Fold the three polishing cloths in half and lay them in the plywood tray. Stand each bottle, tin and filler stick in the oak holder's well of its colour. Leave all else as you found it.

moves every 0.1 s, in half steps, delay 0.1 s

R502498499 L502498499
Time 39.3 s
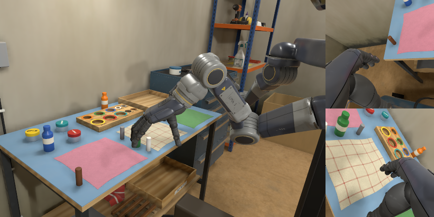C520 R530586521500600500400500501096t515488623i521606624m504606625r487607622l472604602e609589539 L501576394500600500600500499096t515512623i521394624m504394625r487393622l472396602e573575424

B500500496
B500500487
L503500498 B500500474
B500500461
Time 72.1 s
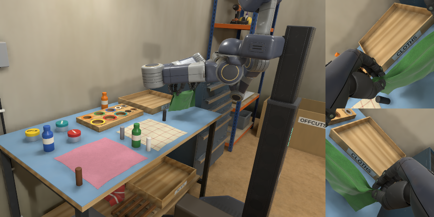C520 R550587602493600506409491540000t517540624i521554626m504551625r488547621l472549610e627592616 L524587565492600505567509426003t515454622i521439625m504433625r487439622l473438610e493547484

R468482530504500507500 L470482529506500506500e499490503
R468484530504500507500 L468484530506500506500e499490503
R468486530507500508500 L468484528507500508500
R470488529507500508500 L468486530507500508500
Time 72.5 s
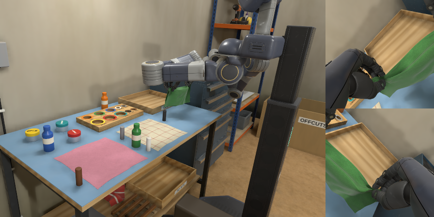C520 R543583609488599509409485539000t517540624i521554626m504551625r488547621l472549610e625589618 L517584572488599509566515426003t515454622i521439625m504433625r487439622l473438610e493546485

R468488528504500507500e494488513 L468488530504500507500
R466490529504500507500 L468490530504500507500
R467492531504500507500 L467492531506500506500
R465494532507500508500 L465496532506500506500e500498504
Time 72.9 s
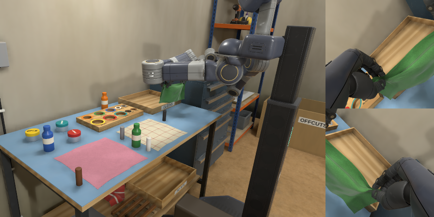C520 R535581616483598512410480539000t517540624i521554626m503551625r488547621l472549610e623587620 L509581579483598512565521427003t515454622i521439625m504433625r487439622l473438610e493545487

R465496532507500508500 L465498532507500508500e501494511
R465500532504500507500 L465500532507500508500
R463502533504500507500 L463500533504500507500
R463500533507500508500 L463500533504500507500
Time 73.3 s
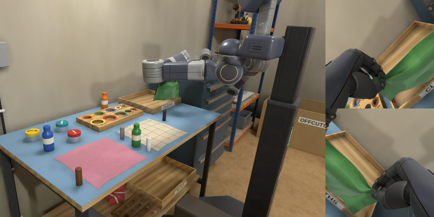C520 R526581624478596515411474538000t517540624i521554626m503551625r488547621l472549610e621586621 L501581587478596516564527428003t515454622i521439625m504433625r487439622l473438610e493545489

R465500532505500509500 L464502530506500506500
R466500529505500509500e493492504 L466502529506500506500e501502511
R469500527506500506500 L468500528506500506500e501498511
R474500524503500505500 L472498523506500506500
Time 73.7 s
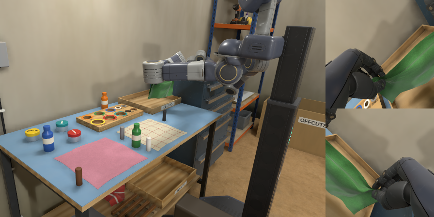C520 R518581631473594519413468537000t517540624i521554626m503551625r488547621l472549610e619585622 L492582594473595519563532429003t515454622i521439625m504433625r487439622l473438610e494545492

R477500520503500505500 L479500519503500505500
R481500515503500505500 L483500514502500503500
R487500510 L485500511502500503500
R492498507501500502500 L492498507504500502500
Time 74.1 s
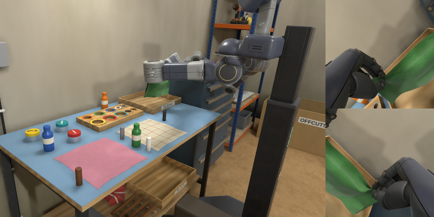C520 R513582636470593521414464536000t517540624i521554626m503551625r488547621l472549610e618584622 L487582599471593521562535429003t515454622i521439625m504433625r487439622l473438610e494546494

R495498503 L498498504
R498498501501500502500 L500498500
hold
hold
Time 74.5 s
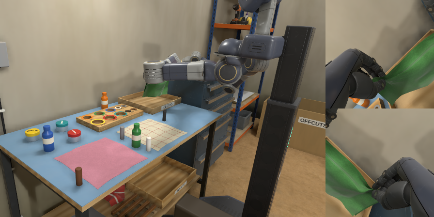C520 R512582637469593521414463536000t517540624i521554626m503551625r488547621l472549610e617584622 L486582600470593522561537430003t515454622i521439625m504433625r487439622l473438610e494547494

hold
hold
hold
hold
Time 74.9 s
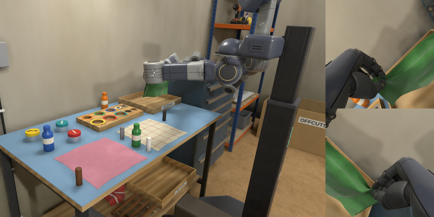C520 R512582637469593521414463536000t517540624i521554626m503551625r488547621l472549610e617584622 L486582600470593522561537430003t515454622i521439625m504433625r487439622l473438610e494547494

hold
hold
hold
R500500500 L498500501
R498500501 L497500502
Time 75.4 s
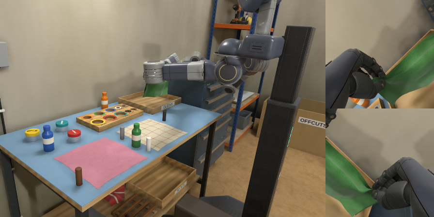C520 R512582637469593521414463536000t517540624i521554626m503551625r488547621l472549610e617584622 L486582600470593522561537430003t515454622i521439625m504433625r487439622l473438610e494547494

R493500504503500501500 L495502503501500502500
R490500506 L490502506
R486504508502500503500 L484502509502500503500
R482504513 L481504511
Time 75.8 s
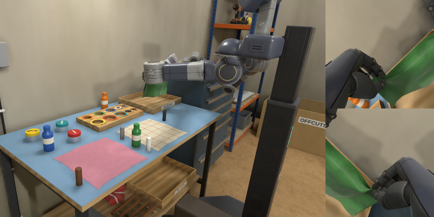C520 R509582639468592523415462535000t517540624i521554626m503551625r488547621l472549610e616584622 L483583602469592523561538430003t515454622i521439625m504433625r487439622l473438610e495547495

R477506516502500503500 L477506516502500503500e502498512
R473506518505500504500 L473506518503500505500
R471508521506500506500 L470506520504500507500
R467508523504500507500 L467508523506500506500
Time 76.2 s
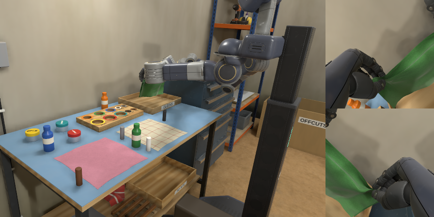C520 R503584644466591525416459534000t517541624i521555626m503551626r488547621l472549610e613583622 L477584606465591524559541431002t515454622i521439625m504433625r487439622l473438610e495548497

R464508525504502507500 L464510525506500506500
R464508525506502506500 L464510525504500507500
R464508525506500506500e480486505 L464508525503500505500e507502524
R466508524504500507500 L463508524505500504500e507500524
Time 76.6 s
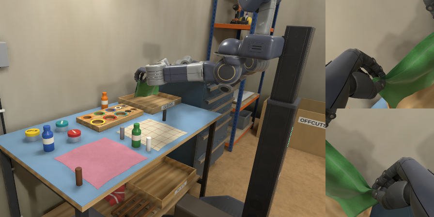C520 R494587650462588528418454533000t517541624i521555626m503551626r488547621l472549610e609581622 L468587613462588527558545432002t515454622i521439625m504433625r487439622l473438610e497550501

R468508525504500507500 L465508523506500506500
R469508522505500504500 L468508521506500506500
R472508520505500504500 L472506520505500504500
R475508517503500505500 L475506517503498505500
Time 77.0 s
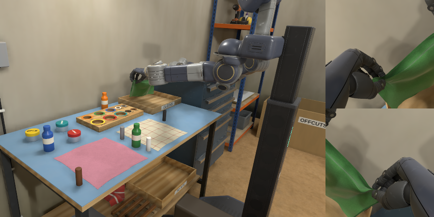C520 R487589655459586530419450532000t517541624i521555626m503551626r488547621l472549610e604579622 L461589618459586530556550434002t515454622i521439625m504433625r487439622l473438610e499551506

R478506515 L480506514
R484504512502500503500 L483506510502500503500
R485504511 L484506509
R484506509502500503500 L484506509504500502500
